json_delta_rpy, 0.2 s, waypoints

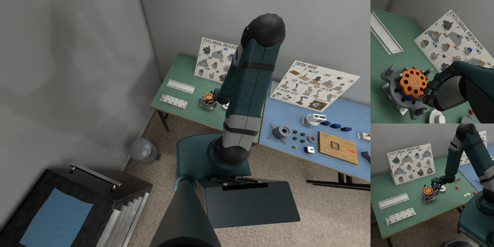R 477 -79 143, 2 -2 -100, 98 -20 3, 1, tips 15 38 124, 24 54 126, 7 54 125. Base. Camera -4 169 926, 36 -2 -93, -7 -100 0

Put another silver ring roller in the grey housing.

{"arm": {"position": {"x": 0.0, "y": 0.1, "z": -6.1}, "rotation": {"roll": -0.2, "pitch": -0.6, "yaw": 0.3}, "grip": 0.00, "thumb": {"thumb_x": 0.1, "thumb_y": 4.5, "thumb_z": -1.2}, "index": {"index_x": -0.1, "index_y": -2.8, "index_z": -1.8}, "middle": {"middle_x": -0.2, "middle_y": -2.9, "middle_z": -1.4}}, "base": {"forward": -0.1, "left": 0.0, "turn_left": 0.0}}
